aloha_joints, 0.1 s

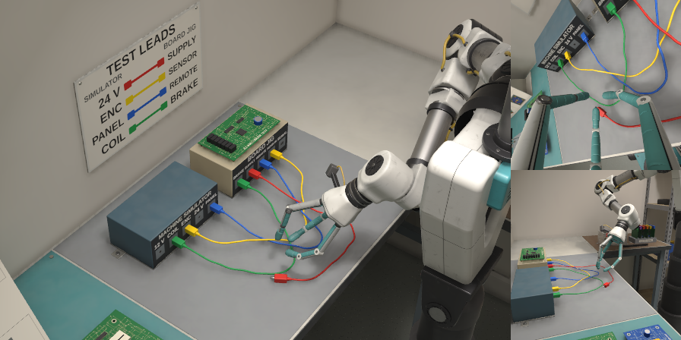R joints 60 53 -125 135 -14 -63 -88, 397 -69 79, 57 30 -76, -68 -35 -65, 31, tips 0 -22 199, 19 11 199, -19 11 200. Torso joints 472. Base. Camera -284 1001 1407, 44 -61 -66, -81 -59 1
[1.047, 0.924, -2.189, 2.356, -0.236, -1.105, -1.531, 0.18, 0.000, -0.022, 0.199, 0.019, 0.011, 0.199, -0.019, 0.011, 0.200, 0.472, 0.000, 0.000, 0.000]

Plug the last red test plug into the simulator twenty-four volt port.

[1.014, 0.846, -2.175, 2.351, -0.143, -1.112, -1.634, 0.18, 0.000, -0.022, 0.199, 0.019, 0.010, 0.199, -0.019, 0.011, 0.199, 0.471, 0.000, 0.000, 0.000]
